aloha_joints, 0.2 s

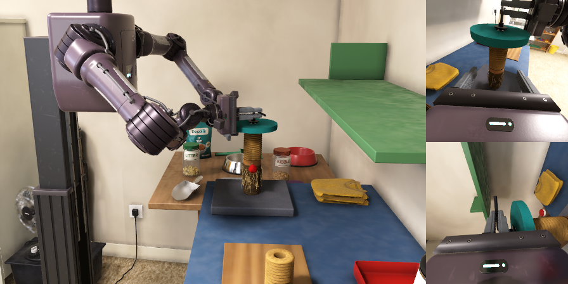R joints 54 35 -105 119 72 -40 116, 514 3 304, 95 33 0, 0 0 -100, 6. L joints 82 72 -125 107 12 32 62, 472 145 197, 32 -91 -26, -94 -34 0, 90. Torso joints 849. Base. Camera 467 -1263 556, -7 96 -26, 100 7 0
[1.434, 1.256, -2.182, 1.872, 0.215, 0.562, 1.089, 0.81, 0.934, 0.608, -1.839, 2.084, 1.248, -0.691, 2.023, 0.05, 0.849, 0.000, 0.000, 0.000]

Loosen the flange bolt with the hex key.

[1.264, 1.116, -2.150, 1.752, 0.398, 0.552, 1.111, 0.81, 0.934, 0.611, -1.840, 2.084, 1.251, -0.692, 2.016, 0.00, 0.849, 0.000, 0.000, 0.000]
